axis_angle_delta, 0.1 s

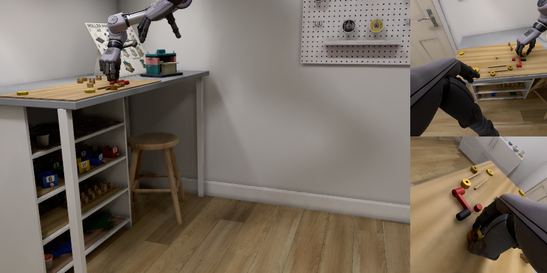R 346 -189 822, 0 -1 -100, 35 94 0, 22, tips 15 26 125, 22 64 126, 5 61 126, -11 40 66, -27 38 59. L 160 199 1003, -11 -40 -91, -98 21 3, 96, tips 15 12 123, 26 -105 124, 5 -106 125, -16 -106 122, -40 -102 103. Base. Camera 234 1595 998, -15 -96 -24, -99 16 -1

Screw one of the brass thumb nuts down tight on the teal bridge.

right position: 0.0 0.0 0.6; gripper: 0.5; thumb: 0.1 1.5 -0.5; index: -0.1 -0.7 -0.2; middle: 0.0 -0.6 -0.3; ring: 0.0 0.0 -0.3; little: 0.0 0.0 -0.3
base: 0.0 0.0 0.0
